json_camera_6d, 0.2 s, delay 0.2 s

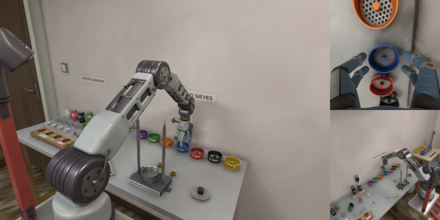R 111 197 1140, -3 95 32, 57 -24 79, 83, tips 19 -49 146, 18 49 147, -18 49 147, -18 -49 147. Base. Camera 599, 3 -95 -32
{"arm": {"position": [0.111, 0.197, 1.140], "rotation": [-0.824, -0.206, 0.528, 0.566, -0.244, 0.788], "gripper": 0.083, "thumb": [0.019, -0.049, 0.146], "index": [0.018, 0.049, 0.147], "middle": [-0.018, 0.049, 0.147], "ring": [-0.018, -0.049, 0.147]}, "base": [0.000, 0.000, 0.000]}

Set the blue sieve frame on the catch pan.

{"arm": {"position": [0.110, 0.218, 1.146], "rotation": [-0.824, -0.206, 0.528, 0.566, -0.244, 0.788], "gripper": 0.083, "thumb": [0.019, -0.049, 0.146], "index": [0.018, 0.050, 0.147], "middle": [-0.018, 0.049, 0.147], "ring": [-0.018, -0.049, 0.147]}, "base": [0.000, 0.000, 0.000]}
